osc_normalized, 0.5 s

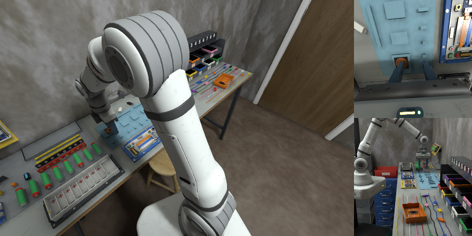R 492 225 44, -1 -1 -100, -92 -39 1, 47. Camera -2 120 557, 63 -26 -73, -38 -92 0

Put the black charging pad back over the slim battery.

[0.150, 0.094, -0.121, 0.000, 0.000, 0.000, 0.15]
